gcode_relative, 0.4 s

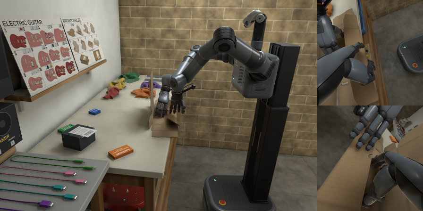R 571 -48 857, 14 -1 -99, 17 98 1, 96, tips 17 -9 122, 29 106 123, 6 108 125, -18 107 121. L 465 108 902, -19 35 -92, -19 91 38, 72, tips 35 -60 102, 33 -143 96, 6 -154 101, -22 -146 95. Base. Camera 588 1389 1465, 1 -93 -37, -100 -2 2

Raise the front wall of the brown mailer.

T1 M100 (middle) 0.0 -1.0 -0.2
T2 G91 G1 X-0.3 Y0.4 Z-0.3 A0.0 B0.0 C0.0 S72.3
T2 M100 (ring) -1.0 -8.7 -9.5
M100 (base) -0.1 0.0 0.1
